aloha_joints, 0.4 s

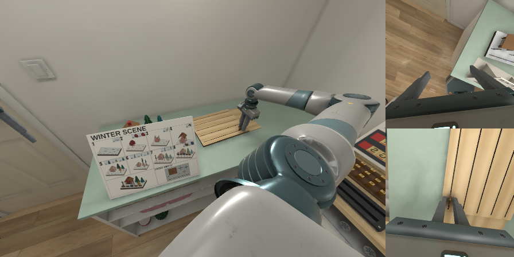R joints 104 108 -117 98 83 -77 -74, 293 -735 37, 0 0 -100, 91 -41 0, 22. L joints 105 27 -91 79 102 -98 58, 684 160 308, 0 1 -100, 9 -100 -1, 128. Torso joints 700. Base. Head -47 44. Camera 110 -63 629, 49 -52 -70, -73 -68 0
[1.825, 0.473, -1.586, 1.378, 1.774, -1.716, 1.006, 1.00, 1.823, 1.889, -2.045, 1.718, 1.456, -1.352, -1.283, 0.17, 0.700, 0.000, 0.000, 0.000, -0.822, 0.769]

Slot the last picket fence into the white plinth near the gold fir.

[1.825, 0.472, -1.586, 1.378, 1.774, -1.716, 1.006, 1.00, 1.822, 1.893, -2.046, 1.724, 1.448, -1.345, -1.270, 0.00, 0.700, 0.000, 0.000, 0.000, -0.819, 0.769]
